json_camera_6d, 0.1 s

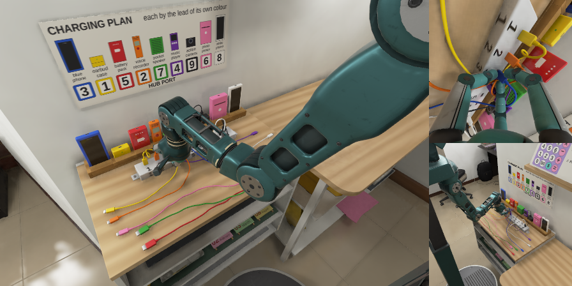R -157 30 772, -38 18 91, -41 -91 1, 15, tips 0 -15 152, 14 8 153, -14 8 153. Base. Camera 592, 1 -74 -67
{"arm": {"position": [-0.157, 0.030, 0.772], "rotation": [-0.831, 0.365, -0.421, -0.406, -0.914, 0.010], "gripper": 0.015, "thumb": [0.000, -0.015, 0.152], "index": [0.014, 0.008, 0.153], "middle": [-0.014, 0.008, 0.153]}, "base": [0.000, 0.000, 0.000]}

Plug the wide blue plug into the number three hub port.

{"arm": {"position": [-0.157, 0.025, 0.768], "rotation": [-0.831, 0.364, -0.421, -0.404, -0.915, 0.007], "gripper": 0.001, "thumb": [0.000, -0.016, 0.153], "index": [0.009, 0.005, 0.151], "middle": [-0.009, 0.005, 0.151]}, "base": [0.000, 0.000, 0.000]}
